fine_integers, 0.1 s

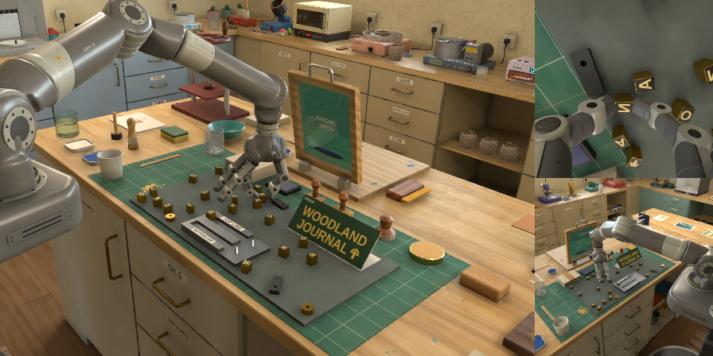R 725 -57 40, -4 3 -100, -78 62 5, 15, tips 0 -20 176, 30 118 163, 0 18 178, -30 119 162. Base. Camera -332 -832 693, 74 53 -42, 59 -81 2
72539,-5745,3956,13609,-28095,-749,1522,0,-2032,17551,3034,11806,16259,0,1820,17781,-3034,11885,16188,0,0,0

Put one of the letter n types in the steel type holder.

72549,-5739,4894,13611,-28097,-747,21,0,-734,17036,3034,11014,16854,0,-371,16890,-3034,11081,16787,1,0,-6
